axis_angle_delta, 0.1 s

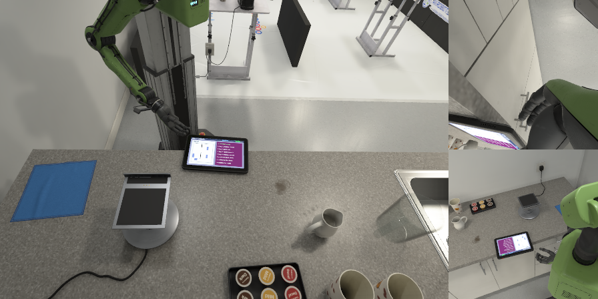R 278 -253 928, 97 3 24, 23 23 -94, 45, tips 15 17 124, 21 76 125, 4 76 125, -12 77 122. Camera 849 -652 1674, -39 47 -79, 73 68 5

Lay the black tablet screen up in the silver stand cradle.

position: 1.2 -1.2 -0.9; rotation: -0.91 -0.15 0.39 10.3; gripper: 4.4; thumb: 0.0 0.0 0.0; middle: 0.0 0.1 0.0; ring: 0.0 0.0 0.0
